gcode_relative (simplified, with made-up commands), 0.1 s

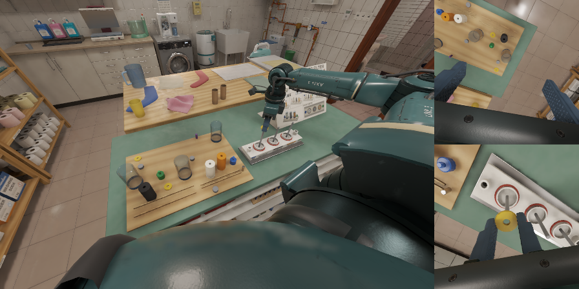R 385 -492 168, 0 1 -100, 58 -82 0, 29. L 416 29 569, 0 0 -100, 0 100 0, 110. Base. Head -34 46. Camera 96 -45 562, 57 -39 -72, -57 -82 0

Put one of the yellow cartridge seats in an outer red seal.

T1 G91 G1 X0.3 Y-1.1 Z-7.9 A0.0 B0.0 C0.0 S26.4
